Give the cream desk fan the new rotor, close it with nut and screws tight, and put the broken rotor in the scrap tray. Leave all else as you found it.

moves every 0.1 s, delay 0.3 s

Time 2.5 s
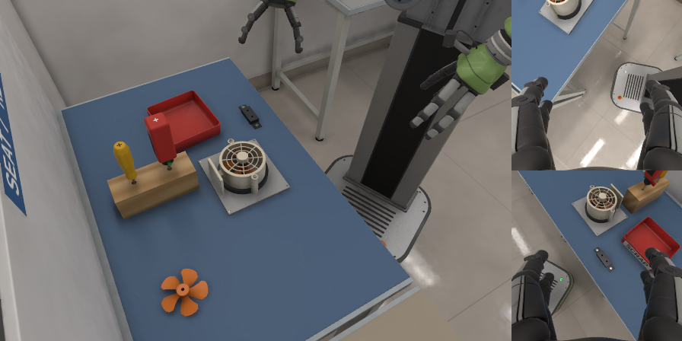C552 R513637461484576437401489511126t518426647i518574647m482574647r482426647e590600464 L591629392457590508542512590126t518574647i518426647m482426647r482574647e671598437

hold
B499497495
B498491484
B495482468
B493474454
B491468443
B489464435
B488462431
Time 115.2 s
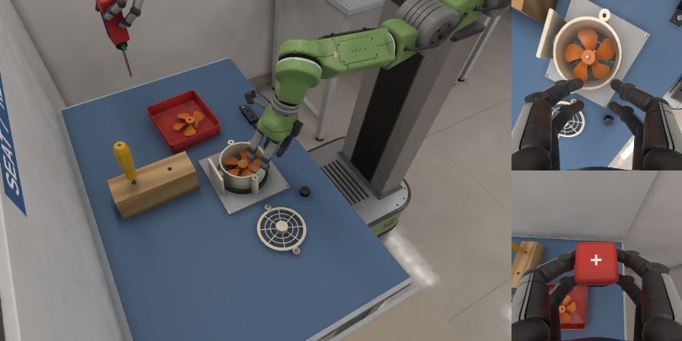C552 R420614454441571462445500584035t518474646i518525646m482525646r482474646e520604506 L512664390481598502565511575036t518526647i518474647m482474647r482526646e591604427

Ri502458478m502459479r502541480 L532516491506542496500t500501500
Ri502458478m502459479r502541480 L529517491506536498500
Ri502458479m502459479r502541480 L524516492505528499500
Ri502458479m502459479r502541480 L515510495503517499500
Ri502458478m502459479r502541480 L507504499
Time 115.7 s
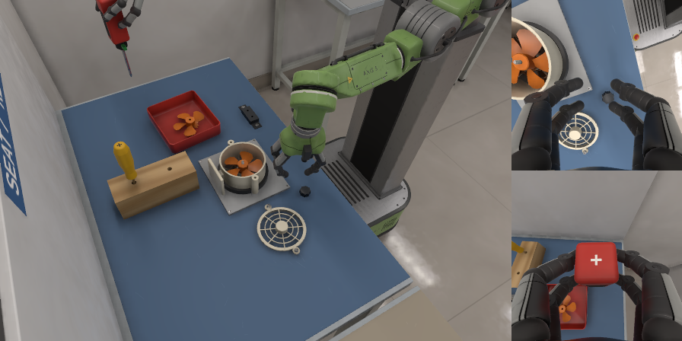C552 R420614454441571462445500584035t518474646i518525646m482525646r482474646e520604506 L529671386498599516600501505036t518526647i518474647m482474647r482526646e591606423

Ri502458478m502459479r502541480
Ri502458478m502459479r502541480 L501499501499500500500
Ri502458479m502459479r502541480 Le498510499
Ri502458479m502459479r502541480 L501499501500500500500
Ri502458478m502459479r502541480
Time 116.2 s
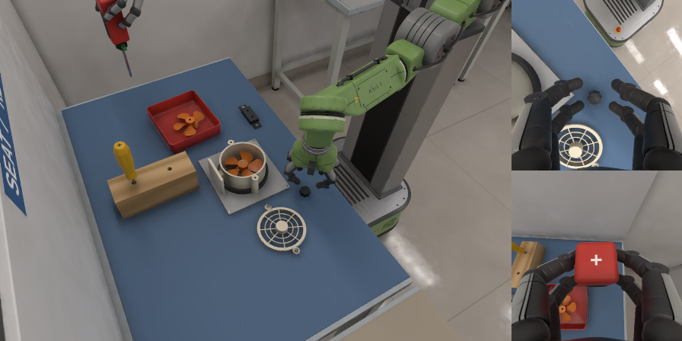C552 R420614454441571462445499584035t518474646i518525646m482525646r482474646e520604506 L536676384505598521597500477037t518527647i518474647m482474647r482526646e591608422

Ri502458478m502459479r502541480 L501500500t500499500i500501500m500501500r500499500
Ri502458478m502459479r502541480 L500506501t500497499i500505499m500505499r500496499
Ri502458479m502459479r502541480 L499514502t500499500i500501500m500501500r500499500
Ri502458479m502459479r502541480 L499518502
Ri502458478m502459479r502541480 L500517501
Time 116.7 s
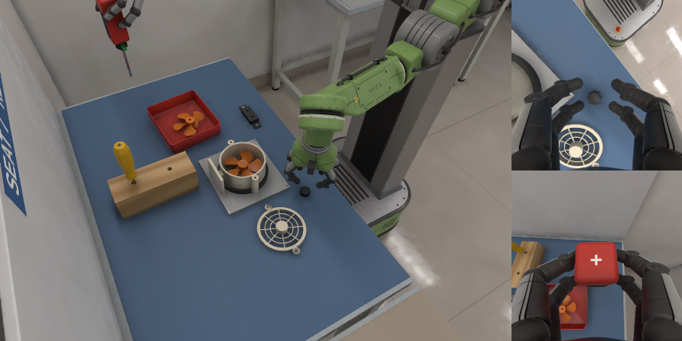C552 R420614454441571462445499584035t518474646i518525646m482525646r482474646e520604506 L536676384505598520597500477037t518526647i518474647m482474647r482526646e591610422

Ri502458478m502459479r502541480 L501511500m500499500
Ri502458478m502459479r502541480 L501504500
Ri502458478m502459479r502541480
Ri502458478m502459479r502541480 L501500501
Ri502458478m502459479r502541480 Lt500496500i500504500m500504500r500497500
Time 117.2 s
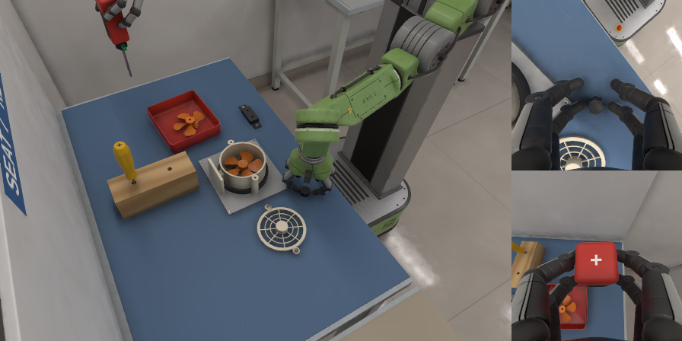C552 R420614454441571462445499584035t518474646i518525646m482525646r482474646e520604506 L535684384505598520597500477035t518525647i518475647m482476647r482525646e590613421

Ri502458478m502459479r502541480 Lt500495500i500505500m500505500r500495500
Ri502458478m502459479r502541480 Lt500495500i500505500
Ri502458478m502459479r502541480 Lt500495500i500505500m500505500r500495500
Ri502458478m502459479r502541480 Lt500499500i500502500m500502500r500499500
Ri502458478m502459479r502541480 Lt500497499i500506498m500507498r500494498
Ri502458478m502459479r502541480 Lt500494498i500510496m500512496r500489496
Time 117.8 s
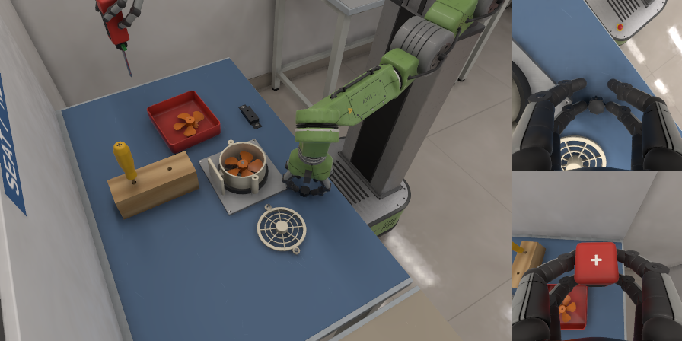C552 R420614454441571462445499584035t518474646i518525646m482525646r482474646e520604506 L535684384505598520597500477026t518521647i518479647m482479647r482521646e590613421

Ri502458478m502459479r502541480 Lt500494498
Ri502458478m502459479r502541480 Lt500496498
Ri502458478m502459479r502541480
Ri502458478m502459479r502541480
Ri502458478m502459479r502541480
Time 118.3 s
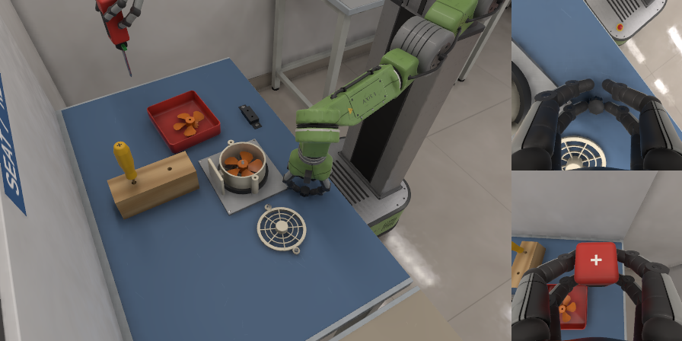C552 R420614454441571462445499584035t518474646i518525646m482525646r482474646e520604506 L535684384505598520597500477008t518513645i518490643m482480646r482519646e590613421

Ri502458478m502459479r502541480
Ri502458478m502459479r502541480
Ri502458478m502459479r502541480
Ri502458478m502459479r502541480
Ri502458478m502459479r502541480
Ri502458478m502459479r502541480
Ri502458478m502459479r502541480 L502499500
Ri502458478m502459479r502541480 L502494500
Ri502458478m502459479r502541480 L501490501
Ri502458478m502459479r502541480 L500488501
Ri502458478m502459479r502541480 L501489501
Ri502458478m502459479r502541480 L501493500
Ri502458478m502459479r502541480
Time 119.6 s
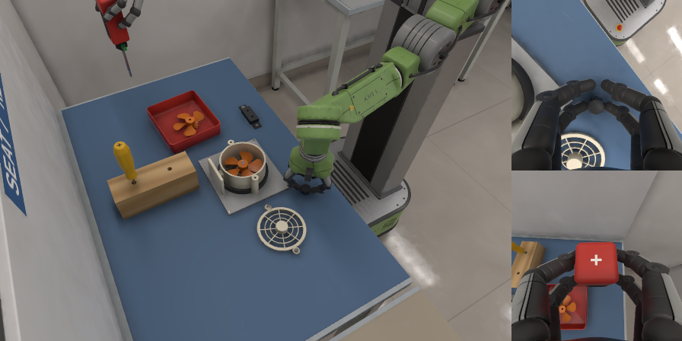C552 R420614454441571462445499584035t518474646i518525646m482525646r482474646e520604506 L535681384505598520597500477006t518513644i518491643m482480646r482519646e591612422

Ri502458478m502459479r502541480
Ri502458478m502459479r502541480
Ri502458478m502459479r502541480 L499496501500496500500
Ri502458478m502459479r502541480 L494488503497484498500
Ri502458478m502459479r502541480 L487480505495472497500
Ri502458478m502459479r502541480 L480479507494461496500
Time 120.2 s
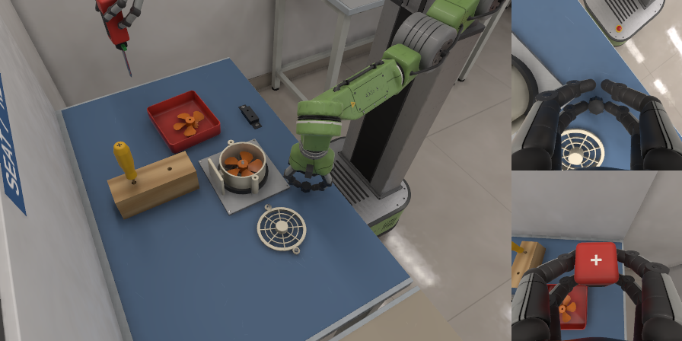C552 R420614454441571462445499584035t518474646i518525646m482525646r482474646e520604506 L535679384505598520597500477006t518513644i518491643m482480646r482519646e591611422

Ri502458478m502459479r502541480 L476481508493455496500
Ri502458478m502459479r502541480 L474485507493453497500
Ri502458478m502459479r502541480 L474489505494452499500
Ri502458478m502459479r502541480 L474492504495451500500
Ri502458478m502459479r502541480 L475494504495452501500
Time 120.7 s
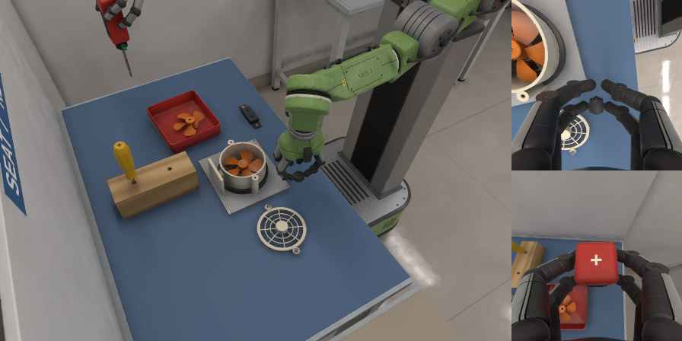C552 R420614454441571462445499584035t518474646i518525646m482525646r482474646e520604506 L526670387501599513594495533006t518513644i518491643m482480646r482519646e589605423

Ri502458478m502459479r502541480 L477495503495452502500
Ri502458478m502459479r502541480 L478496503496452504500
Ri502458478m502459479r502541480 L478497503496452505500
Ri502458478m502459479r502541480 L479498503497452506500
Ri502458478m502459479r502541480 L479497503497453507500
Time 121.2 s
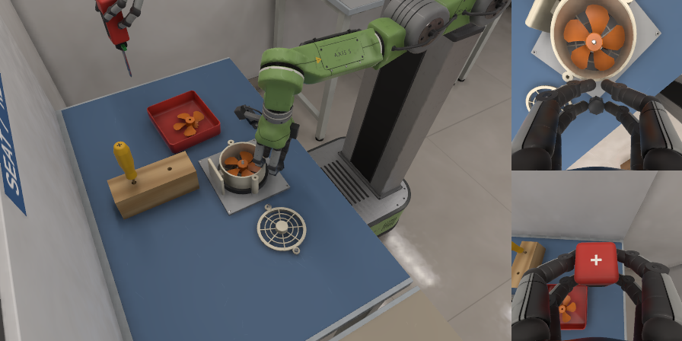C552 R420614454441571462445499584035t518474646i518525646m482525646r482474646e520604506 L511667388496600501531501595006t518513644i518491643m482480646r482519646e583600424

Ri502458478m502459479r502541480 L478498504498454508500
Ri502458478m502459479r502541480 L478498506499458508500
Ri502458478m502459479r502541480 L482498507499466507500
Ri502458478m502459479r502541480 L491498504499482505500
Ri502458478m502459479r502541480 L498499501
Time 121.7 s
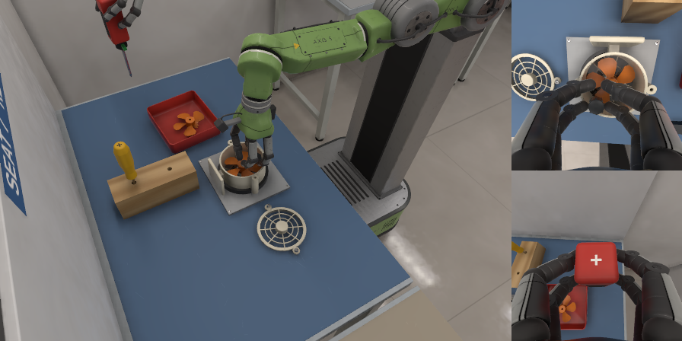C552 R420614454441571462445499584035t518474646i518525646m482525646r482474646e520604506 L498666389490599489444504583006t518513644i518491643m482480646r482519646e577597425

Ri502458478m502459479r502541480 L502499500500499501500
Ri502458478m502459479r502541480
Ri502458478m502459479r502541480
Ri502458478m502459479r502541480
Ri502458478m502459479r502541480
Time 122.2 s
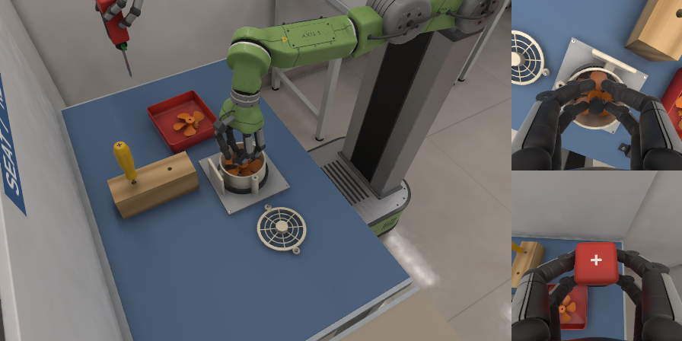C552 R420614454441571462445500584035t518474646i518525646m482525646r482474646e520604506 L493665391487598484421500561006t518513644i518491643m482480646r482519646e574597426

Ri502458478m502459479r502541480 L501503500
Ri502458478m502459479r502541480 L501507500500501499500
Ri502458478m502459479r502541480 L501509499
Ri502458478m502459479r502541480 L501507500
Ri502458478m502459479r502541480 L502505500
Ri502458478m502459479r502541480 L502504500
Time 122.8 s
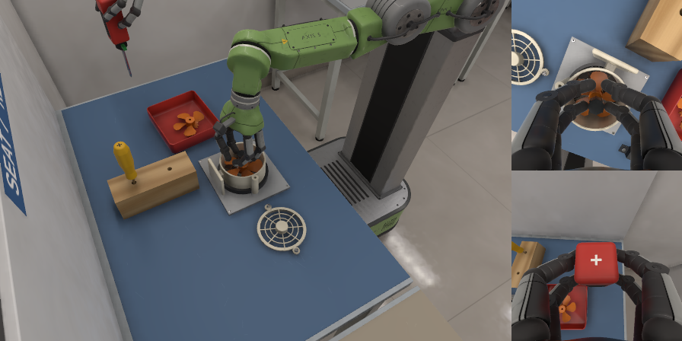C552 R420614454441571462445500584035t518474646i518525646m482525646r482474646e520604506 L493667391488598484421500561006t518513644i518491643m482480646r482519646e574597426

Ri502458478m502459479r502541480 L501503500
Ri502458478m502459479r502541480 L501502500
Ri502458478m502459479r502541480 L501503501
Ri502458478m502459479r502541480 Le501512501
Ri502458478m502459479r502541480 L501501500
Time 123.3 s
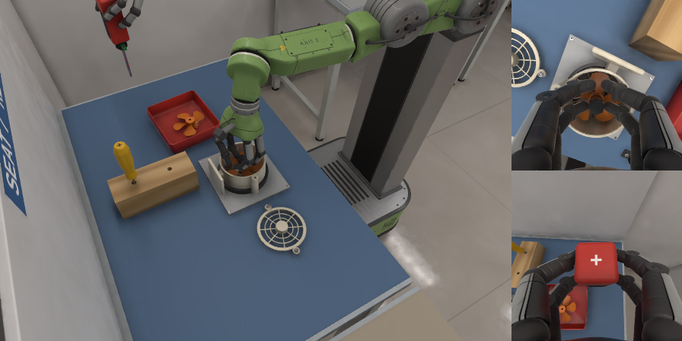C552 R420614454441571462445500584035t518474646i518525646m482525646r482474646e520604506 L493670391488598484421500561006t518513644i518491643m482480646r482519646e573598426

Ri502458478m502459479r502541480 Lt500501501i500499501m500510497r500491498e501508500
Ri502458478m502459479r502541480 L501500501500512500500
Ri502458478m502459479r502541480 L500500503500529500500i500499500r500490497
Ri502458478m502459479r502541480 L499500505500544501500t500500499i500501499m500511496
Ri502458478m502459479r502541480 L499501506500553501500t500499499
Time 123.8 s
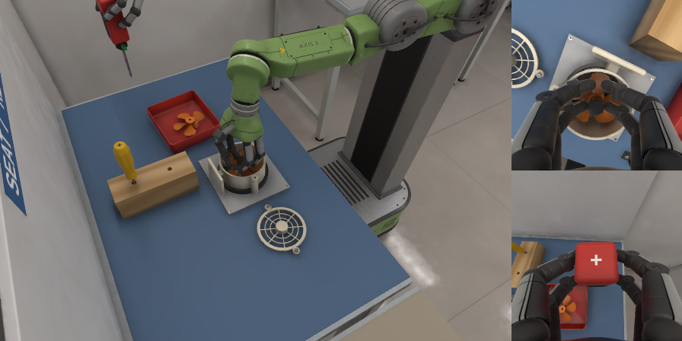C552 R420614454441571462445500584035t518474646i518525646m482525646r482474646e520604506 L493671391488598484421500562006t518513644i518491643m482480646r482519646e573601426

Ri502458478m502459479r502541480 L500500506500556500500
Ri502458478m502459479r502541480 L501500506500557500500
Ri502458478m502459479r502541480 L502500506501557500500
Ri502458478m502459479r502541480 L503500506501557500500m500510497
Ri502458478m502459479r502541480 L505500505501557500500
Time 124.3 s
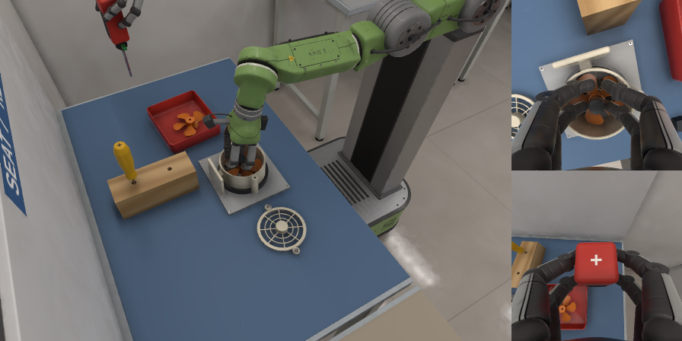C552 R420614454441571462445500584035t518474646i518525646m482525646r482474646e520604506 L492671393480598498491500600006t518513644i518491643m482481646r482519646e576603424

Ri502458478m502459479r502541480 L506500505501557501500
Ri502458478m502459479r502541480 L506500504501557501500
Ri502458478m502459479r502541480 L507499503500557500500
Ri502458478m502459479r502541480 L508499501500556500500
Ri502458478m502459479r502541480 L508499500500557500500
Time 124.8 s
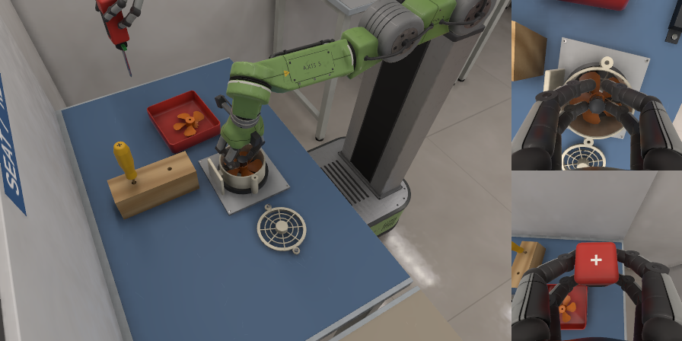C552 R420614454441571462445499584035t518474646i518525646m482525646r482474646e520604506 L493672397489598517583500555006t518513644i518491643m482481646r482519646e570603419

Ri502458478m502459479r502541480 L507499499500557500500
Ri502458478m502459479r502541480 L507499497500557500500
Ri502458478m502459479r502541480 L506499496500557500500
Ri502458478m502459479r502541480 L505500495500556500500
Ri502458478m502459479r502541480 L504500494500556500500
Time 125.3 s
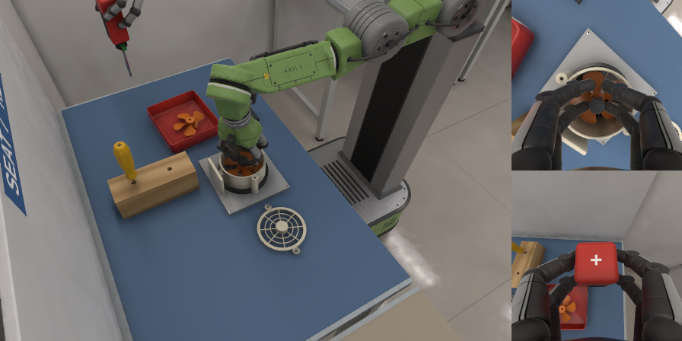C552 R420614454441571462445499584035t518474646i518525646m482525646r482474646e521604506 L497672397510598518588500452006t518513644i518491643m482482646r482519646e562602417

Ri502458478m502459479r502541480 L503499494500556500500
Ri502458478m502459479r502541480 L501499494500557500500
Ri502458478m502459479r502541480 L500500494500557500500
Ri502458478m502459479r502541480 L498500495500557500500
Ri502458478m502459479r502541480 L497499495500556500500
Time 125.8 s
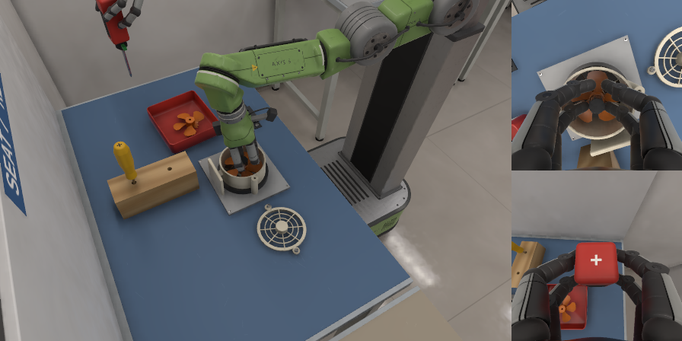C552 R420614454441571462445500584035t518474646i518525646m482525646r482474646e521604506 L499672394521598500500500400006t518513644i518491643m482481646r482519646e559606420

Ri502458478m502459479r502541480 L496500496500556501500
Ri502458478m502459479r502541480 L496500497500556501500
Ri502458478m502459479r502541480 L497499498499540500500t500502501i500497501m500508498r500494498
Ri502458478m502459479r502541480 L499499499499517500500t500507502i500491503m500501499r500500499
Ri502458478m502459479r502541480 Lt500511503i500485504m500495501r500506501
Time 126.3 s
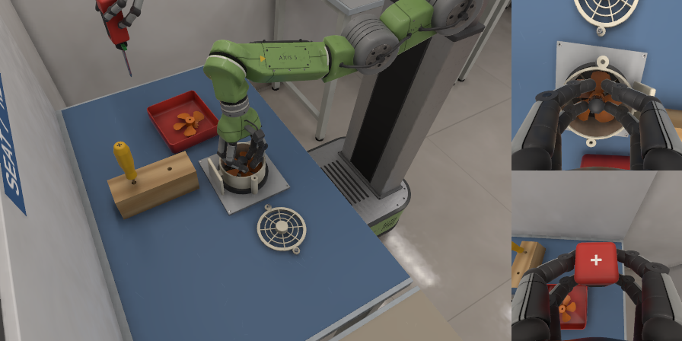C552 R420614454441571461445500584035t518474646i518525646m482525646r482474646e520604506 L497672390510598482412501453006t518513644i518491643m482481646r482518646e565615425

Ri502458478m502459479r502541480 Lt500510502i500486503m500494501r500507501
Ri502458478m502459479r502541480 Lm500494500r500507501
Ri502458478m502459479r502541480 Lt500503500m500497500r500504500
Ri502458478m502459479r502541480
Ri502458478m502459479r502541480
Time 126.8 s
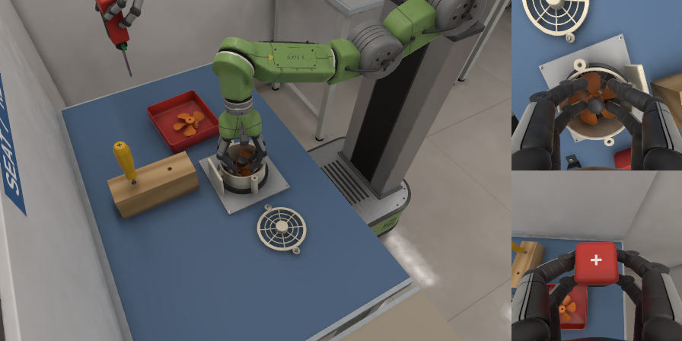C552 R420614454441571462445500584035t518474646i518525646m482525646r482474646e520604506 L496672390503598479401500488028t518523646i518479646m482477647r482522646e568618426

Ri502458478m502459479r502541480
Ri502458478m502459479r502541480
Ri502458478m502459479r502541480
Ri502458478m502459479r502541480
Ri502458478m502459479r502541480
Ri502458478m502459479r502541480 L504499501500483500500
Ri502458478m502459479r502541480 L507499502501460501500
Ri502458478m502459479r502541480 L507499503500447501500
Ri502458478m502459479r502541480 L507499504500443500500
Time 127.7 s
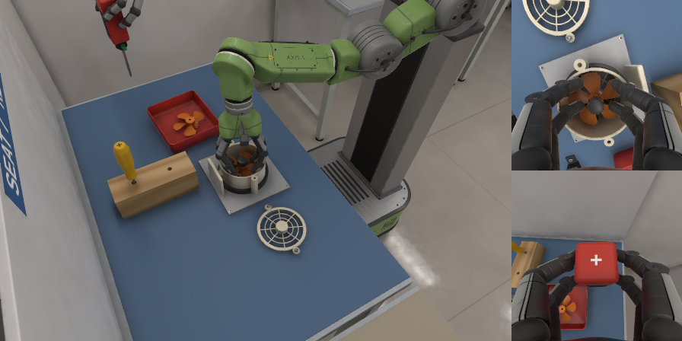C552 R420614454441571462445500584035t518474646i518525646m482525646r482474646e520604506 L496672390504598479401500484035t518526646i518475647m482474647r482526646e568618426

Ri502458478m502459479r502541480 L505499505500443500500
Ri502458478m502459479r502541480 L504499506500443500500
Ri502458478m502459479r502541480 L503499507501443500500
Ri502458478m502459479r502541480 L502499507501443500500
Ri502458478m502459479r502541480 L501498507500443500500
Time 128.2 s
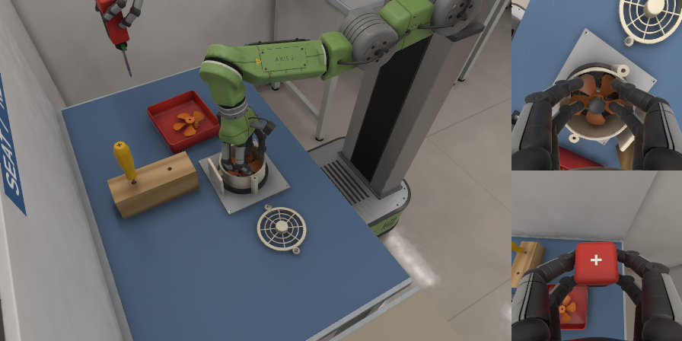C552 R420614454441571462445500584035t518474646i518525646m482525646r482474646e520604506 L499672392518598490451500413035t518526646i518475647m482474647r482526646e562610423

Ri502458478m502459479r502541480 L500498506500443499500
Ri502458478m502459479r502541480 L498499506501443500500
Ri502458478m502459479r502541480 L496499505500444500500
Ri502458478m502459479r502541480 L496500503500443500500
Ri502458478m502459479r502541480 L495499503500443500500
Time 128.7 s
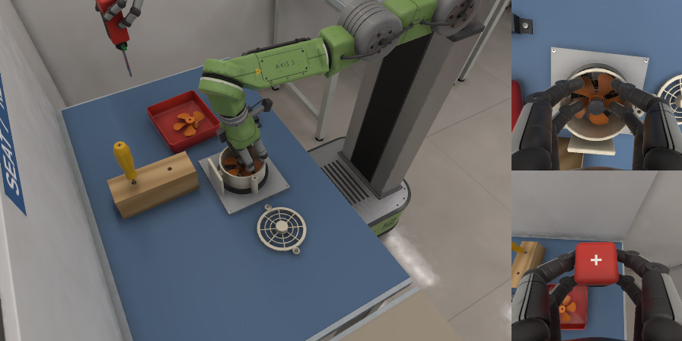C552 R420614454441571462445500584035t518474646i518525646m482525646r482474646e521604506 L499672396516598513563500422035t518526646i518475647m482474647r482526646e560601418

Ri502458478m502459479r502541480 L495499501500444500500
Ri502458478m502459479r502541480 L495499499500444500500
Ri502458478m502459479r502541480 L495500498500443500500
Ri502458478m502459479r502541480 L496500497500443501500
Ri502458478m502459479r502541480 L497499496500443501500
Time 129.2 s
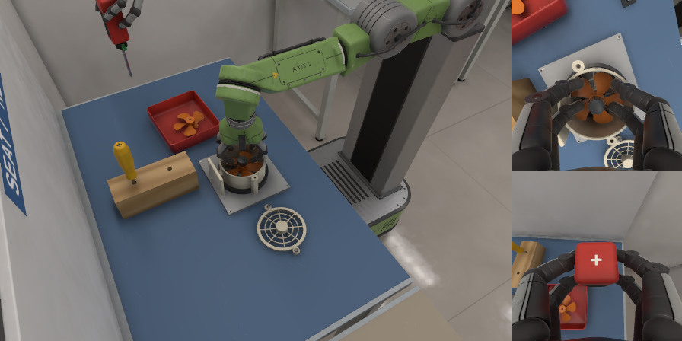C552 R420614454441571462445500584035t518474646i518525646m482525646r482474646e521604506 L495672398499598521600500508035t518526646i518475647m482474647r482526646e566599418

Ri502458478m502459479r502541480 L498499495500444500500
Ri502458478m502459479r502541480 L499499495500444500500
Ri502458478m502459479r502541480 L500499494500443500500
Ri502458478m502459479r502541480 L501499494500443500500
Ri502458478m502459479r502541480 L503500494500444500500
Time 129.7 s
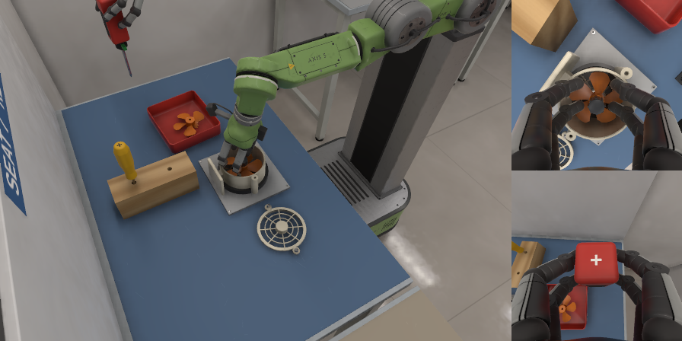C552 R420614454441571462445500584035t518474646i518525646m482525646r482474646e520604506 L492672395480598507530499596035t518526646i518474647m482474647r482526646e574599422

Ri502458478m502459479r502541480 L504499495499448500500
Ri502458478m502459479r502541480 L504499496499455500500t500499500i500501500m500501500r500499500
Ri502458478m502459479r502541480 L503499498500470500500t500494500i500505500m500507500r500494500
Ri502458478m502459479r502541480 L503499499500488500500t500490500m500510500r500490500
Ri502458478m502459479r502541480 L502499500t500495500i500505500m500505500r500495500
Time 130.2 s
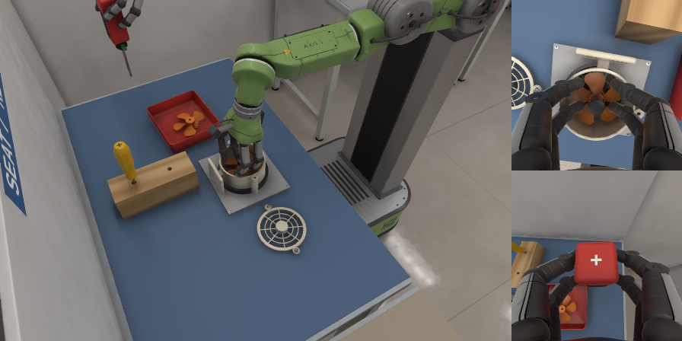C552 R420614454441571462445499584035t518474646i518525646m482525646r482474646e520604506 L492672391484598487434500575035t518526646i518475647m482474647r482526646e574596425

Ri502458478m502459479r502541480 Lt500495500i500505500m500505500r500495500
Ri502458478m502459479r502541480 L501499500500500500500i500505500m500501500r500500499
Ri502458478m502459479r502541480 L501499500i500503499m500505499r500496499
Ri502458478m502459479r502541480 Lt500496498i500506497m500510496r500491497
Ri502458478m502459479r502541480 Lt500493497i500510496m500514495r500486496
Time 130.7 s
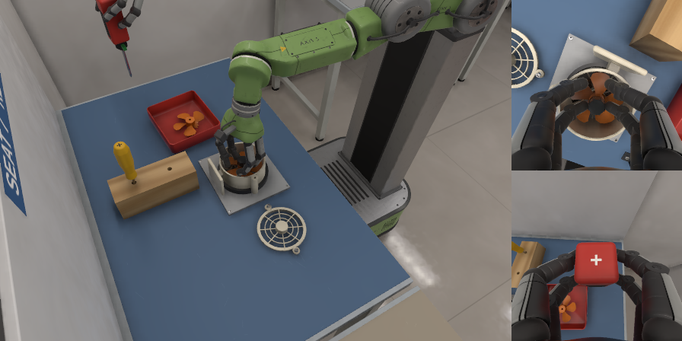C552 R420614454441571462445500584035t518474646i518525646m482525646r482474646e520604506 L493672390487598484421500561020t518517646i518481647m482481647r482520647e573595426

Ri502458478m502459479r502541480 Lm500514494r500486495
Ri502458478m502459479r502541480 Lm500513495
Ri502458478m502459479r502541480 Li500502499
Ri502458478m502459479r502541480 Lt500507503i500491504m500502500r500498500
Ri502458478m502459479r502541480 L500499502500512500500i500492504r500497500
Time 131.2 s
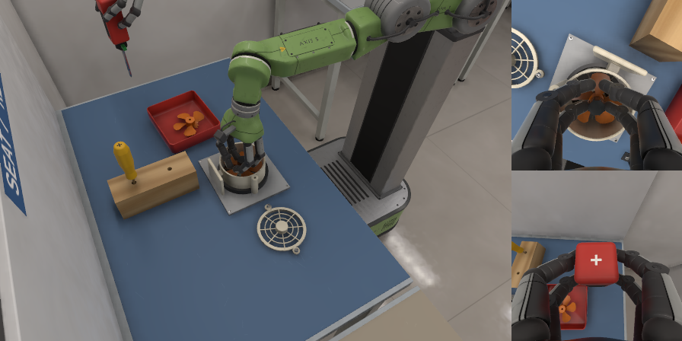C552 R420614454441571462445500584035t518474646i518525646m482525646r482474646e520604506 L493672390487598484421500561002t518509644i518492643m482482646r482518646e573595426

Ri502458478m502459479r502541480 L499499503500530500500m500503500r500496500
Ri502458478m502459479r502541480 L499499504500544500500m500505500r500495500
Ri502458478m502459479r502541480 L499499506500552500500
Ri502458478m502459479r502541480 L500500507500556501500m500506499r500494499
Ri502458478m502459479r502541480 L501500507500557501500r500493498
Ri502458478m502459479r502541480 L503500506500557500500m500507498
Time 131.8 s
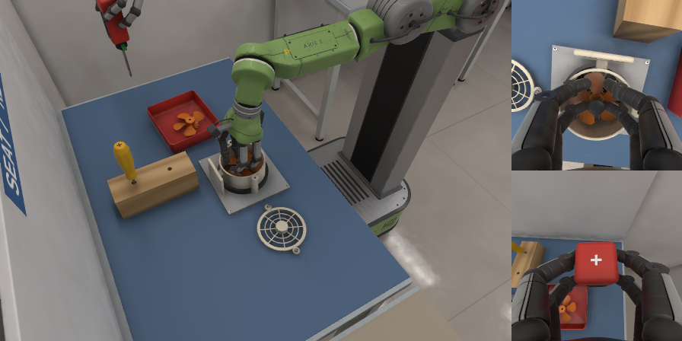C552 R420614454441571462445500584035t518474646i518525646m482525646r482474646e520604506 L492672392482598490451500587015t518516647i518485646m482481647r482519647e575596425

Ri502458478m502459479r502541480 L504500506500557500500m500508498r500493498
Ri502458478m502459479r502541480 L505500506501557500500m500508497r500492498
Ri502458478m502459479r502541480 L506500505501556500500
Ri502458478m502459479r502541480 L507500503500557500500m500509497r500491497
Ri502458478m502459479r502541480 L508499502500557500500m500509497
